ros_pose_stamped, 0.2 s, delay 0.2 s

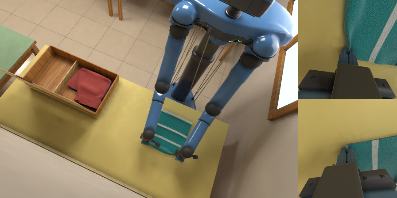R 627 -131 16, 1 0 -100, -100 0 -1, 7. L 626 128 16, 0 0 -100, -100 0 0, 6. Base. Camera 895 -127 1403, -39 -8 -92, -41 91 9
right_pose: {position: {x: 0.6273, y: -0.1307, z: 0.0156}, orientation: {x: -0.707, y: 0.708, z: -0.001, w: 0.003}}
right_gripper: {position: 0.0072}
left_pose: {position: {x: 0.6265, y: 0.1278, z: 0.0158}, orientation: {x: -0.707, y: 0.707, z: -0.001, w: 0.000}}
left_gripper: {position: 0.0062}
base: {forward: 0.0000, left: 0.0000, turn_left: 0.000}

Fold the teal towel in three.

right_pose: {position: {x: 0.6239, y: -0.1313, z: 0.0172}, orientation: {x: -0.707, y: 0.708, z: 0.000, w: 0.000}}
right_gripper: {position: 0.0075}
left_pose: {position: {x: 0.6230, y: 0.1278, z: 0.0173}, orientation: {x: -0.707, y: 0.707, z: 0.001, w: -0.001}}
left_gripper: {position: 0.0063}
base: {forward: 0.0001, left: -0.0001, turn_left: 0.000}
